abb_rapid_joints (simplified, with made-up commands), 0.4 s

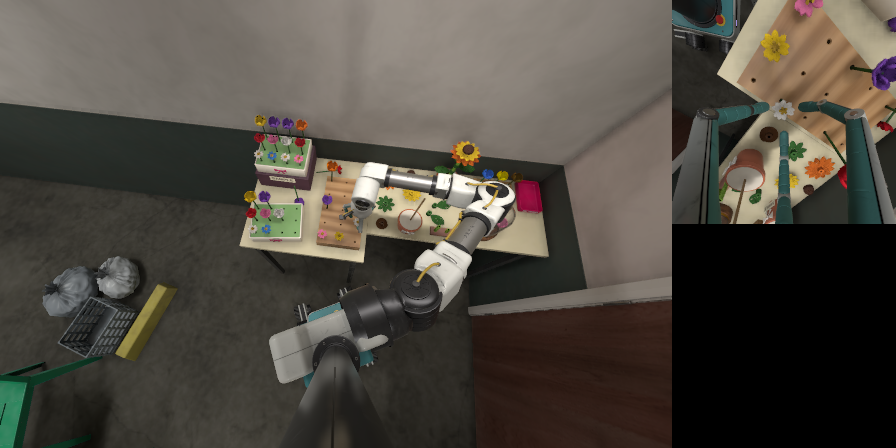R joints 65 67 -82 119 -112 80 -107, 394 -256 131, 9 -3 -100, 94 -33 9, 51, tips 0 -32 199, 27 16 199, -28 16 199. Torso joints 478. Base. Camera 29 -29 1177, 34 -12 -93, -34 -94 0
MoveAbsJ [64.7,66.7,-82.4,119.4,-111.9,79.7,-106.5], v10, fine, tool0;
g_MoveTo 51.4;
Set_thumb [0.0,-32.4,199.1];
Set_index [27.5,15.9,199.0];
Set_middle [-27.7,16.3,199.4];
Set_torso [477.6];
Set_base [0.0,0.0,0.0];

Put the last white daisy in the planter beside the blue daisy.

MoveAbsJ [62.0,65.4,-83.6,117.0,-114.8,76.7,-106.6], v80, fine, tool0;
Set_thumb [0.0,-32.4,199.0];
Set_index [27.5,16.0,198.9];
Set_middle [-27.4,15.9,199.3];
Set_base [0.0,0.1,0.0];
